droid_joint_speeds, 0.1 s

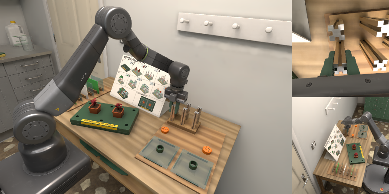R joints 19 52 65 0 62 -23, 614 -256 94, 0 0 -100, 7 -100 0, 20. Torso joints 488. Base. Camera -89 -568 600, 71 50 -50, 60 -80 4

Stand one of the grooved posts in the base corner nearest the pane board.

[0.00, -0.17, -0.05, 0.00, 0.22, 0.00, 1.00, 0.001, 0.000, 0.000, 0.00]
